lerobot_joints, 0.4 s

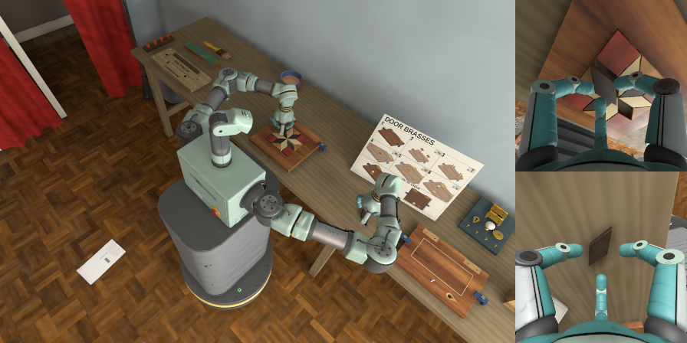R joints 98 74 -99 105 -122 107 42, 426 -443 855, 0 1 -100, -70 71 1, 58, tips 0 -37 138, 32 18 138, -31 18 138. L joints 89 29 -86 100 -129 116 11, 498 115 868, 0 1 -100, 93 -36 0, 29, tips 0 29 133, 16 -11 131, -16 -10 131. Torso joints 262. Base. Camera -337 -496 1995, 42 38 -83, 71 -70 4
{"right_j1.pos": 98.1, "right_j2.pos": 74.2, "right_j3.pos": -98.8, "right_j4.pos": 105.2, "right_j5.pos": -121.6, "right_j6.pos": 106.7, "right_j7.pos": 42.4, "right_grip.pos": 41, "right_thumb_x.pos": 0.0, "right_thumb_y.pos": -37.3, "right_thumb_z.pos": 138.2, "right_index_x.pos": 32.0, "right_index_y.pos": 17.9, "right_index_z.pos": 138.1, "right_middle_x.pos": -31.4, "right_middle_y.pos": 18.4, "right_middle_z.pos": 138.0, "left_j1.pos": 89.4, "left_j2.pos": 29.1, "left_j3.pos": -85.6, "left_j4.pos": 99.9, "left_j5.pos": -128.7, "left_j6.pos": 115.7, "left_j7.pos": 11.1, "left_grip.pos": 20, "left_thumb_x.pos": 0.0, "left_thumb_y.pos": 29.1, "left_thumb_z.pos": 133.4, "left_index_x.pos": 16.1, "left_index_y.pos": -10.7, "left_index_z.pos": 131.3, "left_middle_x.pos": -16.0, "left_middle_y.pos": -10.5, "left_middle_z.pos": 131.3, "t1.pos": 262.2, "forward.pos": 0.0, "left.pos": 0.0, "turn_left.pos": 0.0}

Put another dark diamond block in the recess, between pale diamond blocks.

{"right_j1.pos": 97.2, "right_j2.pos": 74.8, "right_j3.pos": -99.0, "right_j4.pos": 104.7, "right_j5.pos": -121.7, "right_j6.pos": 105.4, "right_j7.pos": 41.4, "right_grip.pos": 41, "right_thumb_x.pos": 0.0, "right_thumb_y.pos": -37.4, "right_thumb_z.pos": 138.2, "right_index_x.pos": 32.2, "right_index_y.pos": 18.1, "right_index_z.pos": 138.2, "right_middle_x.pos": -31.8, "right_middle_y.pos": 18.0, "right_middle_z.pos": 138.0, "left_j1.pos": 88.9, "left_j2.pos": 28.3, "left_j3.pos": -85.5, "left_j4.pos": 99.2, "left_j5.pos": -128.7, "left_j6.pos": 114.8, "left_j7.pos": 10.5, "left_grip.pos": 11, "left_thumb_x.pos": 0.0, "left_thumb_y.pos": 19.0, "left_thumb_z.pos": 127.7, "left_index_x.pos": 15.1, "left_index_y.pos": -3.8, "left_index_z.pos": 129.3, "left_middle_x.pos": -15.0, "left_middle_y.pos": -3.6, "left_middle_z.pos": 129.3, "t1.pos": 262.3, "forward.pos": 0.0, "left.pos": 0.0, "turn_left.pos": 0.0}
